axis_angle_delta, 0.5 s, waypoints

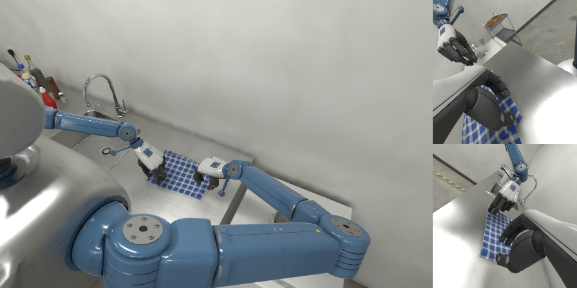R 577 -119 180, 4 18 -98, 17 97 18, 30, tips 21 41 176, 33 92 178, 9 92 178, -14 57 94, -30 56 84. L 530 162 110, 0 -1 -100, 8 100 -1, 44, tips 22 -34 176, 34 -99 178, 8 -99 178, -14 -57 94, -30 -56 84. Camera -10 -437 1149, 63 29 -72, 45 -89 3

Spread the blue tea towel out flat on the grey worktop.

right position: 0.0 0.0 0.0; gripper: 3.0; thumb: 0.0 0.0 0.0; index: 0.0 0.0 0.0; middle: 0.0 0.0 0.0; ring: 0.0 0.0 0.1; little: 0.0 0.0 0.0
left position: -0.3 -0.4 -2.7; rotation: -0.02 0.02 -1.00 1.6; gripper: 4.3; thumb: 0.0 0.1 0.0; index: 0.0 0.0 0.0; middle: 0.0 0.0 0.0; ring: 0.0 -0.1 -0.1; little: 0.0 0.0 0.0
